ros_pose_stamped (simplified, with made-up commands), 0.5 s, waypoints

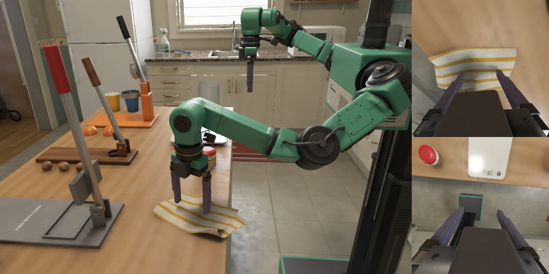R 400 -131 220, 0 0 -100, 0 -100 0, 80. L 554 330 33, 0 0 -100, 90 -44 1, 77. Camera 445 932 485, 10 -91 -41, -99 -10 -2
right_pose: {position: {x: 0.4003, y: -0.1310, z: 0.2197}, orientation: {x: 1.000, y: 0.000, z: -0.001, w: 0.001}}
right_gripper: {position: 0.0800}
left_pose: {position: {x: 0.5537, y: 0.3302, z: 0.0325}, orientation: {x: 0.847, y: 0.531, z: 0.000, w: 0.003}}
left_gripper: {position: 0.0766}

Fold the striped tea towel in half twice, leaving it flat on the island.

right_pose: {position: {x: 0.3995, y: -0.1319, z: 0.2198}, orientation: {x: 1.000, y: 0.000, z: 0.000, w: 0.000}}
left_pose: {position: {x: 0.5251, y: 0.3126, z: 0.0530}, orientation: {x: 0.857, y: 0.516, z: -0.002, w: 0.001}}
left_gripper: {position: 0.0298}
